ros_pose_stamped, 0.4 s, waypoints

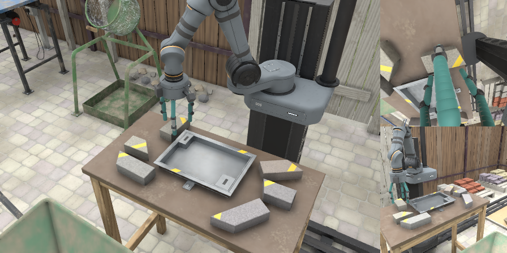R 350 -274 52, 0 0 -100, -91 -42 0, 96. Camera 1208 308 853, -67 -41 -62, -51 86 -2
pose: {position: {x: 0.3496, y: -0.2738, z: 0.0521}, orientation: {x: 0.842, y: -0.540, z: -0.001, w: 0.001}}
gripper: {position: 0.0960}

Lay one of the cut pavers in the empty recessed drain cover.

pose: {position: {x: 0.3496, y: -0.2738, z: 0.0451}, orientation: {x: 0.842, y: -0.540, z: 0.001, w: 0.002}}
